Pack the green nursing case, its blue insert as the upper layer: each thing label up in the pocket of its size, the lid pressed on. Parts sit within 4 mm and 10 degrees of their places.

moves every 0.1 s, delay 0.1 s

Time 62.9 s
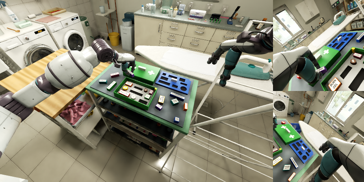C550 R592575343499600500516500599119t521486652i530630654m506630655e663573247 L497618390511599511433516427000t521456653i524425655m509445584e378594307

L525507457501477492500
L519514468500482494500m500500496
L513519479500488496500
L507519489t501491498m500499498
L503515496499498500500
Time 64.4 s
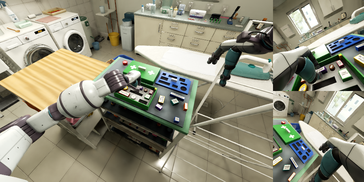C550 R592575343500600500516500599119t521486652i530630654m506630655e663573247 L507630371519596519465525410002t521457653i524425655m509445579e384615293

L500501500502500504500i500504499m500500502e502498505
L502501498504500507500t501496499
L502501498503500506500m500500502
L501501498
L501500500498500501500
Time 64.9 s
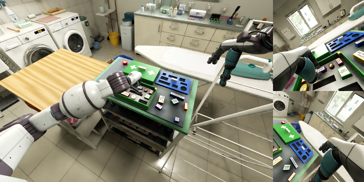C550 R592575343500600500516500599119t521486652i530630654m506630655e663573247 L507631371512597523463526411002t521457653i524424655m509445581e386615295

L501501501497500501500m500500501
L501501501498500501500
hold
hold
hold
L500501500t501497499i501503499
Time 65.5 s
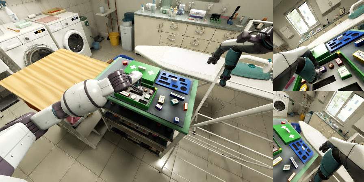C550 R592575343500600500516500599119t521486652i530630654m506630655e663573247 L507631371510597520463523410002t521456653i524424655m509445582e387615296

L500502500t500499500i500501500
Lt500501500i500499500
hold
L500501501t500502500
L500500500t500503500i500499500
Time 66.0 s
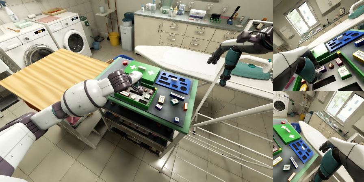C550 R592575343500600500516500599119t521486652i530630654m506630655e663573247 L507631371511597520463523410003t521456653i524422655m509445582e387615296

L500498500t500504501i499498500
L499495499t500504501i499497500
L499491498t500503500i500499500
L498487497t500503500i500501500m500500503
L498487498
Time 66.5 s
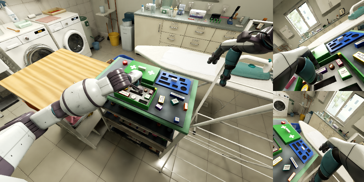C550 R592575343500600500516500599119t521486652i530630654m506630655e663573247 L507628371511597520463523410008t521461653i523420655m509445582e387614297

L499490498m500502506
L500494499m500501505
Lm500500506
L500500500m500500503
Lm500500503
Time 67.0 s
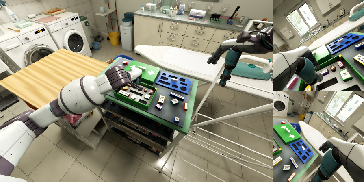C550 R592575343500600500516500599119t521486652i530630654m506630655e663573247 L507625370511597520463523410009t521463653i523421655m509446591e387613298

L499500500t500501500i500499500
L495496502499499500500t500504500i499496500
L488491504499498500500t500508500i499492500e492490502
L476490508498496500500t500509500i499491500e484486499
L463492511496493500500e479484495
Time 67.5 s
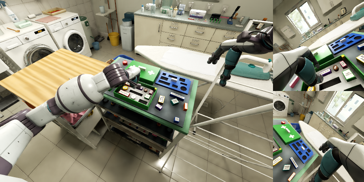C550 R592575343499600500516500599119t521486652i530630654m506630655e663573247 L503622371510598520465522409017t521468653i523415655m509446593e385611298

L450495515494491501500
L441498518494490501500
L436500520493489502500
L435500521493488502500e471476487
L436499520494488502500e473475488
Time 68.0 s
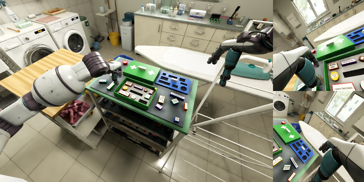C550 R592575343499600500516500599119t521486652i530630654m506630655e663573247 L473621380505599509482510402024t521473653i522411655m509446593e370601293

L439501519494489503500e477479488
L447507516495491503500e484485490
L458511514496492502500e488490491
L472513509497495502500
L483510506499497502500
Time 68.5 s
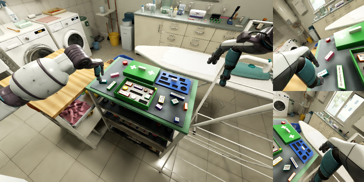C550 R592575343499600500516500599119t521486652i530630654m506630655e663573247 L444624389501600500500500400024t521473653i522411655m509446593e359591287

L492507502
hold
L500499500500500500500
hold
L500500500
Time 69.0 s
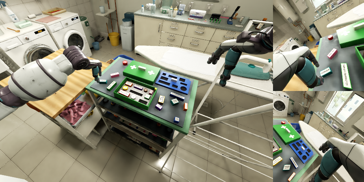C550 R592575343500600500516500599119t521486652i530630654m506630655e663573247 L441627390500600500501500400024t521473653i522411655m509446593e358591285

L500502500t500497500i500503500
L500510500t501493500i501507500
L500518500
L500518500t500495500i501507500
L500513501t500496500i501506500
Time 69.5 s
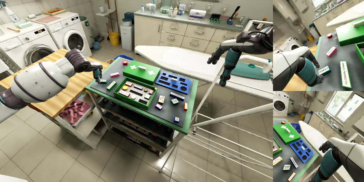C550 R592575343500600500516500599119t521486652i530630654m506630655e663573247 L441632390500600499501499400014t522467653i523417655m509446593e358592285

L500508500t500496500i501506500
L500504500t500495500i501506500
Lt499495500i500506500
Lt500498499i500503499
Lt501494498i501507498m500500498
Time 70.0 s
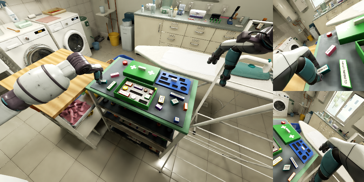C550 R592575343500600500516500599119t521486652i530630654m506630655e663573247 L441634391500600500501500400007t521463654i524424656m509446593e359594284

L500500500t501490497i502510496m500501496
L501492499t501489497i502511496
L502483498t501488497i502511497m500500496
L509475495499502500500i501511497m500500496
L518472490498503500500m500500496
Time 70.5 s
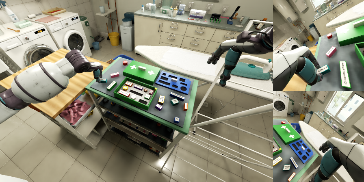C550 R592575343500600500516500599119t521486652i530630654m506630655e663573247 L442630390500600500501500400006t521462653i524425655m509446587e358593284

L531476484496505500500m500500496
L542484478495507500500e515503519
L552493472494509500500m500500496
L558499468493511500500
L561501466493511500500
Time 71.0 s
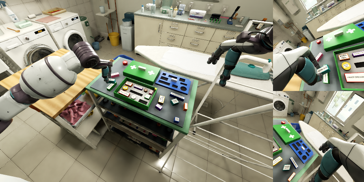C550 R592576344500600500516500599119t521486652i530630654m506630655e663573247 L463621378500600492488492401006t521462653i524425655m509446581e365594293

L562500466493511500500m500499498
L562500465492511499500e538515526
L561500466492511498500e539513525
L555501470493510498500
L548502473494509499500
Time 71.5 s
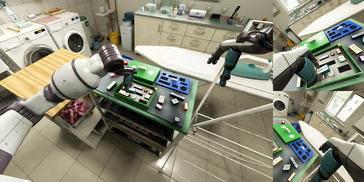C550 R592575343500600500516500599119t521486652i530630654m506630655e663573247 L496621358498598480468480408006t521462653i524425655m509445579e385603306

L537508479496507499500
L526513486497504499500
L514514492498502499500
L505511497499501499500
L501507499
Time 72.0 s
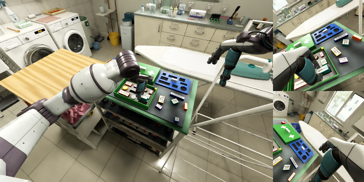C550 R592575343500600500516500599119t521486652i530630654m506630655e663573247 L511626349496597474459475412006t521462653i524425655m509445579e399609310

hold
hold
hold
L500504500500499500500t502491498i502510498m500499499
L500508501500498500500t501492498i501508498
L500509500t501493498m500499500
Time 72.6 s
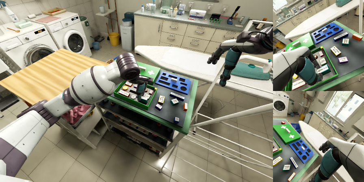C550 R592575343500600500516500599119t521486652i530630654m506630655e663573247 L511628349497596474460475412007t522462653i524425655m509445578e399610309

L500506500i501507498
L499503501t501494499m500500501
L498501501501500501500i501506498m500500502
L500501500503500505500
L503500499504500508500m500501502
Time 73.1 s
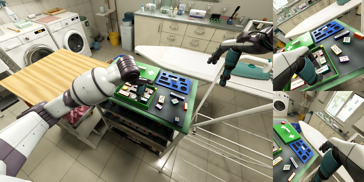C550 R592575343500600500516500599119t521486652i530630654m506630655e663573247 L511631349495597475461475411008t521463653i524425655m509444580e398611308

L504500500503500506500i500505499
L503500500502500502500m500500501
L500501499504500499500t501494499m500500501
L498502497506500497500
L498502497504500498500i501506498m500500501
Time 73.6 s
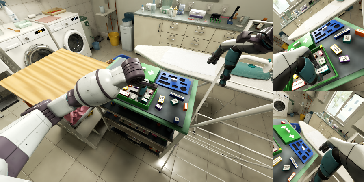C550 R592575343499600500516500599119t521486652i530630654m506630655e663573247 L512631349491598482462480410007t521462653i524424655m509445582e401610310

L500500499502500499500
hold
hold
L500501500t501496499i501504499
Lt500499500i500501500
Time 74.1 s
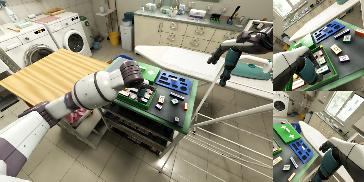C550 R592575343499600500516500599119t521486652i530630654m506630655e663573247 L511631349492599485462483409007t521462654i524424655m509445582e399611309

Lt500501500i500499500
hold
L500500500
L500499500t500501500i499498500
L500497500t500503500i499496500
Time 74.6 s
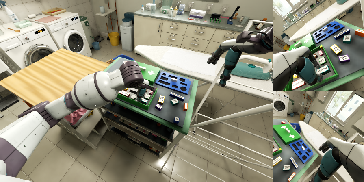C550 R592575343500600500516500599119t521486652i530630654m506630655e663573247 L511631349492599485462483409009t521464654i524423655m509445582e399611309

L500495501t500505500i499495500
L501491501t501506500i500497500
L501487502e502493508
L501487502t500504500
L501490502t500499500i500499500m500500503
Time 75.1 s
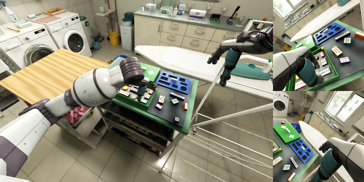C550 R592575343500600500516500599119t521486652i530630654m506630655e663573247 L512626349492599485462483409017t522470654i523419655m509445582e400609311

L501494501t500497500m500499504
Lt500496500m499498505
Lm499499504
hold
L501500500t499501500i499499500m500500502
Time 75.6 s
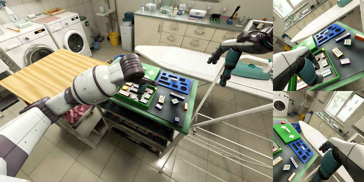C550 R592575343500600500516500599119t521486652i530630654m506630655e663573247 L512624349492599485462483409015t522467654i523417655m508444588e401608312

L506496501t499505500i499496500m500500502
L513492502501501499500i499496500
L526491504502501499500m500501502
L539492506503501498500
L552495508504502498500
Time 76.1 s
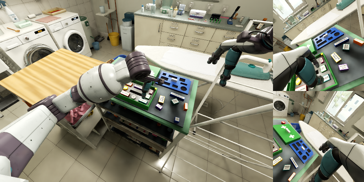C550 R592575343500600500516500599119t521486652i530630654m506630655e663573247 L521621351493599487461485409022t521471654i522414655m508444591e407608315

L562499509505503498500m500501501e550500517
L566500510506503497500m500501501e552499515
L564501510507502496500e551500511
L555508508506502497500e542503506
L544512507505502497500e532504502
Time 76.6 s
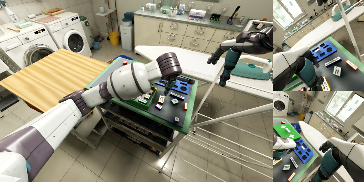C550 R592576343500600500516500599119t521486652i530630654m506630655e663573247 L554621356497600496456495410021t521471654i522413655m508446593e434609323

L530514505e520505498
L518511503502501498500
L507507501
hold
hold
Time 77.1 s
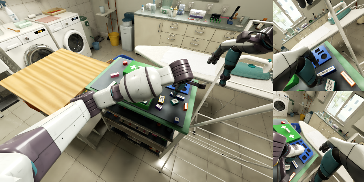C550 R592575343500600500516500599119t521486652i530630654m506630655e663573247 L566627358499600499455499411021t521471654i522413655m508446593e445610323

L500500500
L500502500t500497500i500504500
L500510500t501493500i501507500
L500518500t500494500i501507500
L500518500t500494500i501507500
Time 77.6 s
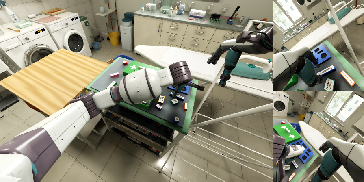C550 R592575343500600500516500599119t521486652i530630654m506630655e663573247 L566630358500600499455499411014t522467654i523418655m508446592e445611323

L500513500t500495500i501507500
L500508500t500495500i501507500
Lt500495500i501507500
L500501500t500499499i500503499
Lt501495498i501506498m500500499
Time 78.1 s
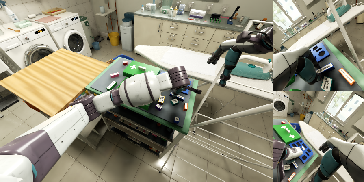C550 R592575343500600500516500599119t521486652i530630654m506630655e663573247 L566634358500600500455500411005t521461654i524426656m508446592e444614321

Lt501491497i502509496m500500496
L500499499t501488497i502511496
L499492499m500500496
L497483500i501510497m500500496
L490474501501499500500m500500496e493489508
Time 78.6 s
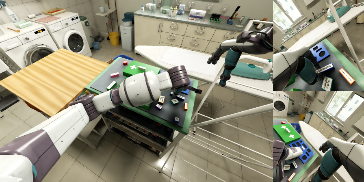C550 R592575343500600500516500599119t521486652i530630654m506630655e663573247 L566632358500600500454500411004t521460653i524427655m508446588e444614321

L479471502502499500500m500500496e483488508
L465474503504499499500e468491503
L452484503505499499500m500500496e454496495
L440492504506499498500e440499487
L432498504506499498500m500500497e430499480
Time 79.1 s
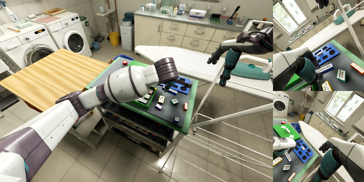C550 R592576344499600500516500599119t521486652i530630654m506630655e663573247 L548620360502600507456507410004t521460653i524427655m509445582e430609322

L428501504506498498500m500499498e425496474
L429500505507498498500e426491469
L435501504507499499500e432488467
L444503504505499499500e442487467
L457508503504499499500e456490471
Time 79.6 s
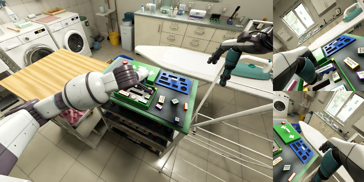C550 R592575343499600500516500599119t521486652i530630654m506630655e663573247 L511620363506598520459520411004t521460653i524427655m509444579e391606308

L470513502503499499500e469494476
L484515501
L494512501
L499507501
hold
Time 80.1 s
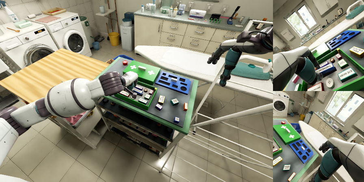C550 R592575343499600500516500599119t521486652i530630654m506630655e663573247 L500626364507597523460524411004t521460653i524427655m509444579e376603297

hold
hold
L500504500501498499500t502491498i501509498m500500499
L500509500501496499500t502493498i501508498
L500509499i501507498
L501506500t501494499
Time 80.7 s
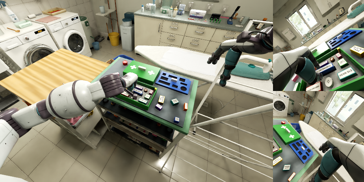C550 R592575343500600500516500599119t521486652i530630654m506630655e663573247 L499628364507597524463525410004t522460653i524427655m509444578e376605296

L501504500t501494499i501506498m500500501
L502502499500500499500m500500502
L500501499499500497500t501494499
L498502500497500495500i501505499m500500502
L498502500t501495499
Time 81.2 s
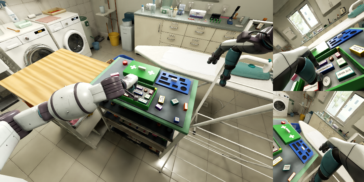C550 R592575343499600500516500599119t521486652i530630654m506630655e663573247 L500630364509597523464525410005t522461653i524427655m509444580e375606294

L498501500498500499500m500501502
L500501502494500503500
L502502505489500506500
L504502506486500507500e517491526
L503501506486500507500
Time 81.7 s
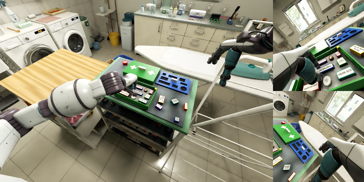C550 R592575343500600500516500599119t521486652i530630654m506630655e663573247 L500631364507599513464515408004t522460653i524426656m509445582e378605297

L502500503491500504500
L500499501
hold
hold
Lt500497499i500504499
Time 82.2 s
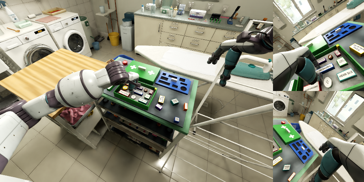C550 R592575343500600500516500599119t521486652i530630654m506630655e663573247 L500632365501600500463500407004t522460653i524426656m509445582e383603304

L501501500t500499500i500502500
Lt501500500i500499500
Lt500501500
Li500499500
L500499500t500501500i500499500
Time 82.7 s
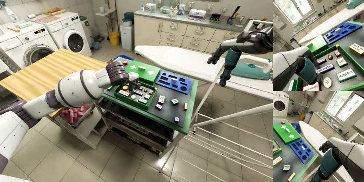C550 R592575343500600500516500599119t521486652i530630654m506630655e663573247 L500632365501600500464500407006t522462654i524425656m509445582e383603304

L500497500t500503500i500497500
L500494500t500506500i499493499m500500503
L500491500t500504499i499494499
L500487500500500501500t500501500
L500483500t500499500i500499500m500500503
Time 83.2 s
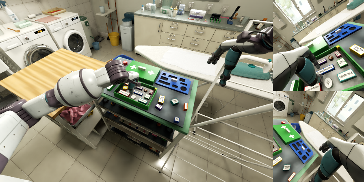C550 R592575343500600500516500599119t521486652i530630654m506630655e663573247 L500629365501600500464500407014t521467653i523418655m509445585e383602305

L500483500
L500489500499500500500i500501500m500500503
L500496500m500500503
Lm500500503
Lm500500503
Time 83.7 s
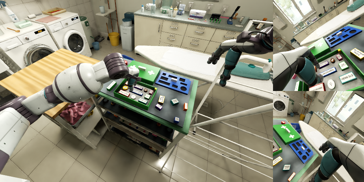C550 R592575343500600500516500599119t521486652i530630654m506630655e663573247 L500623365500600500464500407013t521466653i523418655m509446589e384600307

hold
Lt500505501i500493502m500500506
Lt499519503i500480503m499496525
Lt500535501i501468501m497470551
Lt500540497i505463497m497442552
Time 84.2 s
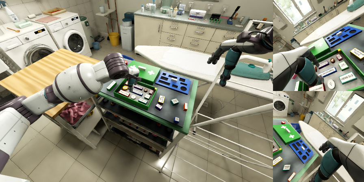C550 R592575343500600500516500599119t521486652i530630654m506630655e663573247 L500623365500600499464500407046t521485656i523398658m507440622e384600307

Lt501529496i506473496m499432533
Lm500461512
Lm500479501
Lm500492499
Lt500495501i501501500m500499498
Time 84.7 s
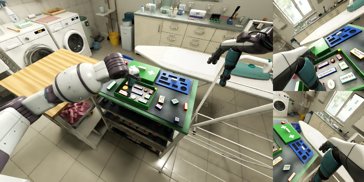C550 R592575343500600500516500599119t521486652i530630654m506630655e663573247 L500623365500600499464500407119t522513652i529371654m506373655e384600307

L504500501t500491501i501505501m500506499
L509500503t500489501i500508501m500510500
L518500506500501500500t499489500i500509500m500510500
L527501510t499489500i500509500m500510500e524503515
L537501513500502500500t500489500i500509500m500510500e533503520
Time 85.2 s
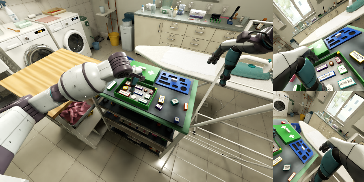C550 R592575343500600500516500599119t521486652i530630654m506630655e663573247 L506623367500600499463499407096t522499653i530382655m506383654e388601310

L544500515t500490500i500510500m500511500e541504522
L548501516500502500500t500489500i500511500m500511500e545505522
L550500517501502500500t500489500i500511500m500511500e547503521
L550501517501502500500t500490500i500510500m500511500e547501519
L550501517501503500500t500498500i500505500m500505500e546499517
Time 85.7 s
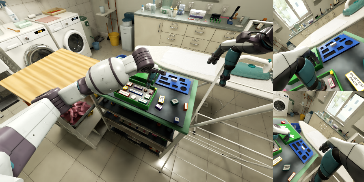C550 R592576343500600500516500599119t521486652i530630654m506630655e663573247 L531624375500600499460499409062t521482653i530398655m506400654e411603321

L550501517t500498500i500505500m500504500e546498515
L550501517501502499500t500503500i500501500m500499500e546497513
L549500517501502499500t500498500i500503500m500501500e545495511
L548501516501502499500t500499500e544494509
L542501515501502499500t500499500i500501500m500500501
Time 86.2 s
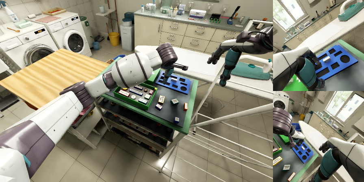C550 R592575343500600500516500599119t521486652i530630654m506630655e663573247 L558624384499600499456498410055t521480653i530404655m506405654e437601329

L534501512501502499500t500496500i500503500m500501500
L524500509t500499500i500501500
L515500506t500498500i500502500
L507501503t499500500i500500499
Lt499500500i500499500
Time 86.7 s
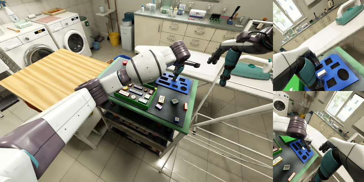C550 R592575343500600500516500599119t521486652i530630654m506630655e663573247 L573624389500600499454499411051t521478653i530407655m506406654e453598331

Lt500501500i500499500
Lt501500500
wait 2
L500504500t500497500i500503500m500503500
L500509500t500495500i500505500m500505500
L500511500i500505500
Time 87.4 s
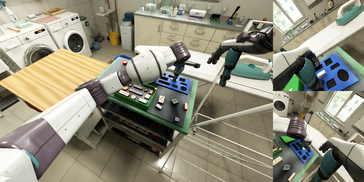C550 R592575343500600500516500599119t521486652i530630654m506630655e663573247 L573625389500600499454500411050t522477653i530407655m506407654e454598331

L500509500t500496500i500505500m500505500
L501508500t500496500i500505500m500505500
L501508500t500496500i500505500m500505500
L500507500t500496500i500505500m500505500
L500505500t499496500i500505500m500505500
